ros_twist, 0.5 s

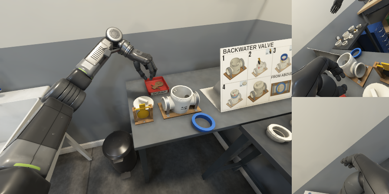R 439 -470 381, 98 0 -21, -1 -100 -1, 96, tips 15 -12 123, 21 106 124, 4 106 125, -13 107 122, -28 104 102. L 612 174 164, 0 -28 -96, 3 96 -28, 14, tips 15 -32 124, 23 -61 125, 6 -61 125, -10 -40 66, -21 -39 59. Base. Head 18 33. Camera 164 26 465, 69 26 -67, 30 -95 -5

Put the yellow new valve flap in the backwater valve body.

right_twist: {linear: {x: 0.000, y: 0.000, z: 0.000}, angular: {x: 0.00, y: 0.00, z: 0.00}}
right_gripper: {position: 0.096}
right_thumb: {thumb_x: 0.000, thumb_y: 0.000, thumb_z: 0.000}
right_index: {index_x: 0.000, index_y: 0.000, index_z: 0.000}
right_middle: {middle_x: 0.000, middle_y: 0.000, middle_z: 0.000}
right_ring: {ring_x: 0.000, ring_y: 0.000, ring_z: 0.000}
right_little: {little_x: 0.000, little_y: 0.000, little_z: 0.000}
left_twist: {linear: {x: -0.103, y: -0.009, z: 0.000}, angular: {x: 0.18, y: -0.05, z: -0.68}}
left_gripper: {position: 0.014}
left_thumb: {thumb_x: 0.000, thumb_y: 0.000, thumb_z: 0.000}
left_index: {index_x: 0.000, index_y: 0.000, index_z: 0.000}
left_middle: {middle_x: 0.000, middle_y: 0.000, middle_z: 0.000}
left_ring: {ring_x: 0.000, ring_y: 0.000, ring_z: 0.000}
left_little: {little_x: 0.000, little_y: 0.000, little_z: 0.000}
cmd_vel: {linear: {x: 0.000, y: 0.000}, angular: {z: 0.000}}
head: {pan: 0.00, tilt: 0.00}
